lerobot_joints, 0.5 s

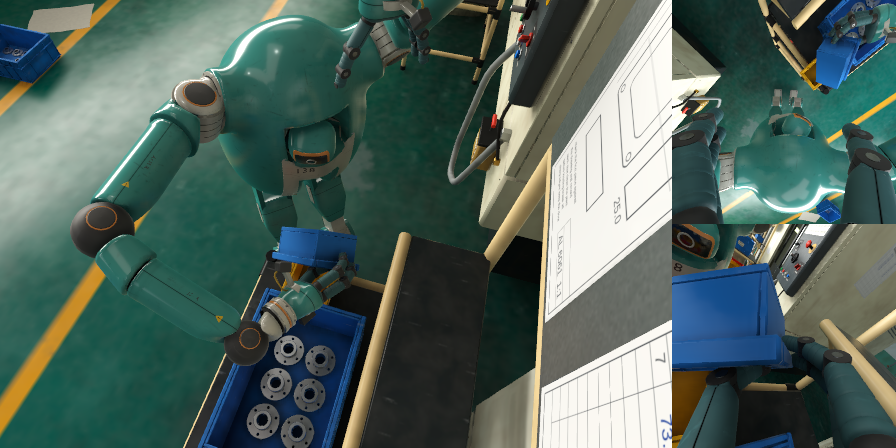R joints 94 71 -91 87 4 72 123, 453 -109 217, -32 93 -17, 69 36 63, 3, tips 0 -12 145, 12 4 145, -12 14 146. L joints 159 50 -83 79 -36 112 -15, 302 40 514, 0 0 -100, 0 -100 0, 126, tips 0 75 145, 12 -74 147, -12 -74 147. Torso joints 458. Camera 785 -300 956, -47 25 -84, 47 88 0
{"right_j1.pos": 93.6, "right_j2.pos": 70.6, "right_j3.pos": -91.0, "right_j4.pos": 86.9, "right_j5.pos": 3.5, "right_j6.pos": 72.2, "right_j7.pos": 122.7, "right_grip.pos": 3, "right_thumb_x.pos": 0.0, "right_thumb_y.pos": -11.8, "right_thumb_z.pos": 144.8, "right_index_x.pos": 11.5, "right_index_y.pos": 3.9, "right_index_z.pos": 145.2, "right_middle_x.pos": -11.5, "right_middle_y.pos": 13.7, "right_middle_z.pos": 146.5, "left_j1.pos": 158.6, "left_j2.pos": 49.5, "left_j3.pos": -83.0, "left_j4.pos": 79.4, "left_j5.pos": -36.2, "left_j6.pos": 112.4, "left_j7.pos": -14.9, "left_grip.pos": 100, "left_thumb_x.pos": 0.0, "left_thumb_y.pos": 75.2, "left_thumb_z.pos": 145.4, "left_index_x.pos": 11.5, "left_index_y.pos": -74.1, "left_index_z.pos": 146.5, "left_middle_x.pos": -11.5, "left_middle_y.pos": -74.1, "left_middle_z.pos": 146.5, "t1.pos": 458.0}

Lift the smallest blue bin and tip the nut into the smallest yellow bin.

{"right_j1.pos": 89.9, "right_j2.pos": 68.7, "right_j3.pos": -90.4, "right_j4.pos": 82.3, "right_j5.pos": 7.9, "right_j6.pos": 75.7, "right_j7.pos": 123.0, "right_grip.pos": 0, "right_thumb_x.pos": 0.0, "right_thumb_y.pos": 13.7, "right_thumb_z.pos": 130.3, "right_index_x.pos": 11.5, "right_index_y.pos": -10.1, "right_index_z.pos": 138.1, "right_middle_x.pos": -11.5, "right_middle_y.pos": -11.5, "right_middle_z.pos": 134.4, "left_j1.pos": 158.6, "left_j2.pos": 49.5, "left_j3.pos": -83.0, "left_j4.pos": 79.4, "left_j5.pos": -36.2, "left_j6.pos": 112.4, "left_j7.pos": -14.9, "left_grip.pos": 100, "left_thumb_x.pos": 0.0, "left_thumb_y.pos": 75.2, "left_thumb_z.pos": 145.4, "left_index_x.pos": 11.5, "left_index_y.pos": -74.1, "left_index_z.pos": 146.5, "left_middle_x.pos": -11.5, "left_middle_y.pos": -74.1, "left_middle_z.pos": 146.5, "t1.pos": 458.1}
